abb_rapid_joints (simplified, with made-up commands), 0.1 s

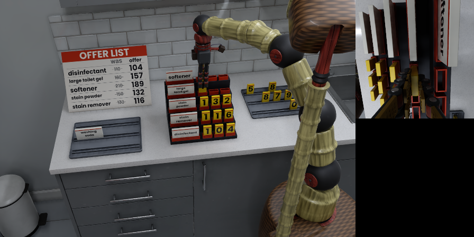R joints -11 18 15 70 0 76 -59, 662 119 218, 1 0 -100, 94 -35 1, 11. Torso joints 150. Base. Camera -540 814 1142, 70 -33 -63, -45 -89 -3
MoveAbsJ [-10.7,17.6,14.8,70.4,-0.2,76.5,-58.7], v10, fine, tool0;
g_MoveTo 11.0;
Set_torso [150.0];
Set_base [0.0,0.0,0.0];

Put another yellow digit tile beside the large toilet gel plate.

MoveAbsJ [-10.7,17.4,15.5,71.3,-0.2,75.1,-58.7], v80, fine, tool0;
g_MoveTo 0.1;
